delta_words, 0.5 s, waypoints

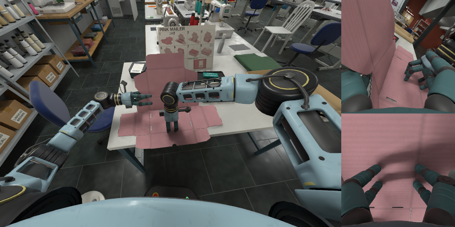R 2 516 316, 0 100 0, 14 0 -99, 60, tips 19 -38 131, 19 38 131, -19 38 131, -19 -40 131. L -113 427 429, 98 9 20, 21 -53 -82, 101, tips 19 58 131, 19 -59 131, -19 -59 131, -19 58 131. Base. Head 3 53. Camera 1333, 0 80 60, 100 0 0

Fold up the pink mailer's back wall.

R right 1 down 8 near 2 tipaway 0t500502500i500502501m500498500r500500501 L down 2 near 41 tipaway 20 cw 10 tipleft 2 close 5t500500500i500505501m500504501r500500500 B500500500 E500499
